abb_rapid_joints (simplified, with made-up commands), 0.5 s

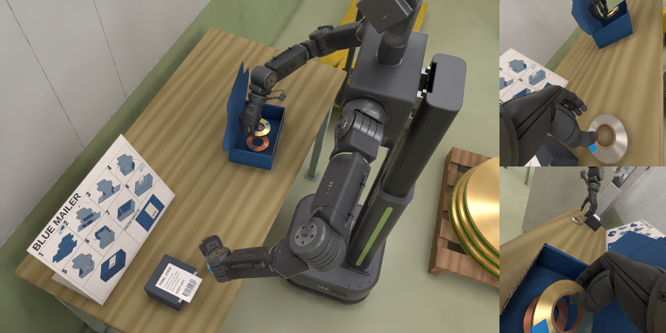R joints 41 30 -66 105 62 -58 -16, 410 22 100, -5 5 -100, 21 98 4, 14, tips 13 20 104, 18 46 107, 4 46 104, -11 41 102, -23 42 92. L joints 21 90 -64 87 151 -36 -94, 365 474 76, -1 -7 -100, -71 70 -4, 38, tips 13 -14 104, 18 -64 106, 3 -65 105, -10 -65 102, -23 -67 92. Torso joints 809. Base. Camera 113 932 1328, 18 -52 -83, -94 -33 1
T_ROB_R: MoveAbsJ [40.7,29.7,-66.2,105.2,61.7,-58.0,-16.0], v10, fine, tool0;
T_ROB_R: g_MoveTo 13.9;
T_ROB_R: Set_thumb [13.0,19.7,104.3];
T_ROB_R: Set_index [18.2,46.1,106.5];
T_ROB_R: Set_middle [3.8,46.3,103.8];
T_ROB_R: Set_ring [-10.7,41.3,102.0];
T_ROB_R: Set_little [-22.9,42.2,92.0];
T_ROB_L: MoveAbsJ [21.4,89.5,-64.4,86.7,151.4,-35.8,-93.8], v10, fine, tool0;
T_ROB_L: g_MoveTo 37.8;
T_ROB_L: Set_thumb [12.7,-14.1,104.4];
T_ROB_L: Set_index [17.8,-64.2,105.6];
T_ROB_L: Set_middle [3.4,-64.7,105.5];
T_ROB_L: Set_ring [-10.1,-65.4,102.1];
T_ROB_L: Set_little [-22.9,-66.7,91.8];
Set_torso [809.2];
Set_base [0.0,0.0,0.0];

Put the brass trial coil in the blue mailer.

T_ROB_R: MoveAbsJ [36.0,26.0,-69.1,94.1,60.4,-50.0,-24.0], v150, fine, tool0;
T_ROB_R: g_MoveTo 0.0;
T_ROB_R: Set_thumb [16.2,58.7,86.3];
T_ROB_R: Set_index [15.0,19.3,92.4];
T_ROB_R: Set_middle [3.7,39.2,100.3];
T_ROB_R: Set_ring [-9.4,36.4,99.7];
T_ROB_R: Set_little [-22.8,42.2,92.0];
T_ROB_L: MoveAbsJ [21.4,89.5,-64.4,86.7,151.5,-35.8,-93.9], v10, fine, tool0;
T_ROB_L: g_MoveTo 37.7;
T_ROB_L: Set_thumb [13.0,-14.4,104.5];
T_ROB_L: Set_middle [3.4,-64.8,105.4];
T_ROB_L: Set_ring [-10.1,-65.5,102.2];
T_ROB_L: Set_little [-22.9,-66.9,91.8];
Set_base [0.0,0.1,0.0];
